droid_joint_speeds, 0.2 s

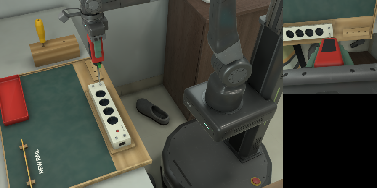R joints 13 24 71 0 86 -9, 518 -171 216, 0 0 -100, -7 -100 0, 42. Torso joints 302. Camera 789 701 910, -32 -63 -71, -89 45 0

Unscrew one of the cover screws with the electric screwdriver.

[0.00, 0.01, 0.02, 0.00, -0.02, 0.00, 0.71, 0.000]
